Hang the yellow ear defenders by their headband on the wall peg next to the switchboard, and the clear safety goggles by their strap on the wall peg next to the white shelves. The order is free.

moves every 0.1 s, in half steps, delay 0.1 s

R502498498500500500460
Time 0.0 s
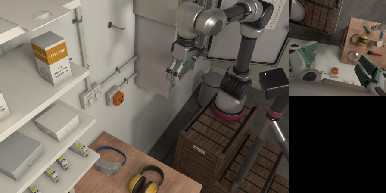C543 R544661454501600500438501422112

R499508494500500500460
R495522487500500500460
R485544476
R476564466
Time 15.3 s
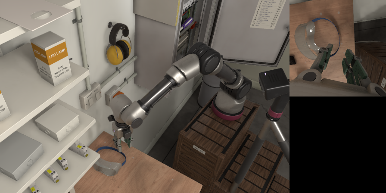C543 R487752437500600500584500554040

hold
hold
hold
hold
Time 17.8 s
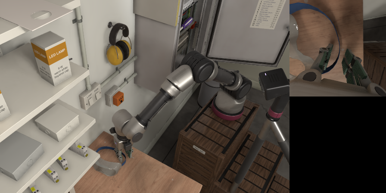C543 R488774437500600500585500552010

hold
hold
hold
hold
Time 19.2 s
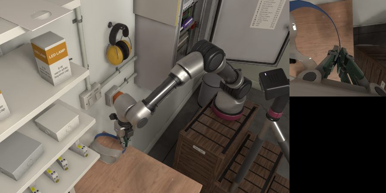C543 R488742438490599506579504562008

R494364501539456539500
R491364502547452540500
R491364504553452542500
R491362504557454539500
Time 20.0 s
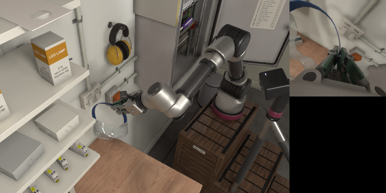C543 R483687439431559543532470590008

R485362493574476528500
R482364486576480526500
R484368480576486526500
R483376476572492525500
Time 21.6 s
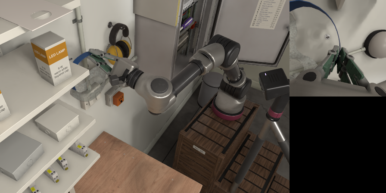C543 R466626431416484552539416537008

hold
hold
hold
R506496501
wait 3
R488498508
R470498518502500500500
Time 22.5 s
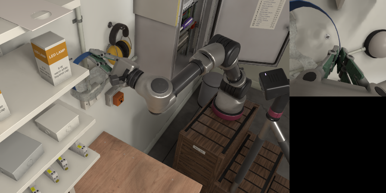C543 R466626431416484552539416537008

R453498529504500501500
R446498532504500501500
R446502532
R453508527
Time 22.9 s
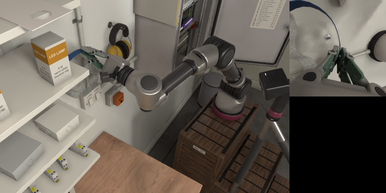C543 R456627437417483553540415535008

R470514518
R485518511
R497520504
R502518502
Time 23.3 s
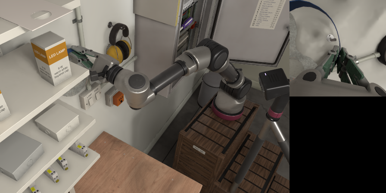C543 R449631440417483552540415535008

R502510500
hold
hold
R504496501502500500532
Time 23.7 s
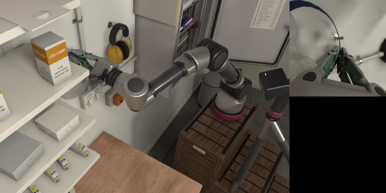C543 R449633440417483552540415535008

hold
hold
hold
hold
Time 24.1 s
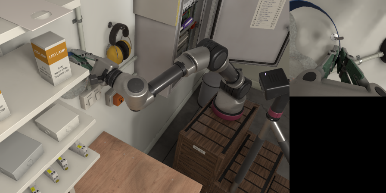C543 R449633440417482552540415534036

hold
R513498495
R525500487
R542504476
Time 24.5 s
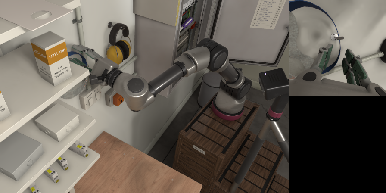C543 R450633440417482552540415534040

R556508467
R567510461
R575510456
R572510458
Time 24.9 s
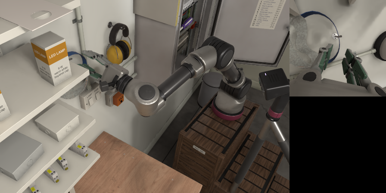C543 R461636433417482552540415534040

R565508461
R551508470
R537504477
R525502489
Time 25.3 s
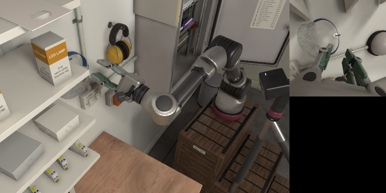C543 R473638425417482552540415534040

R513498495
R506496499
hold
hold
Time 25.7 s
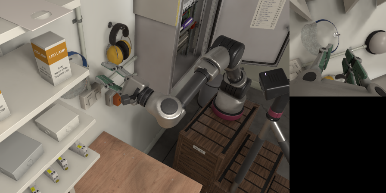C543 R475638424417482552540415534040

hold
hold
hold
hold
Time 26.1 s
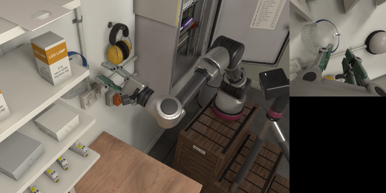C543 R475638424417482552540415534040

hold
hold
hold
hold
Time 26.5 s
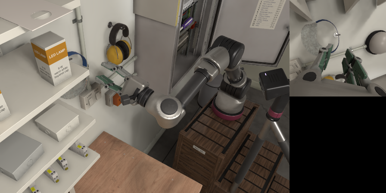C543 R475638424417482552540415534040

done
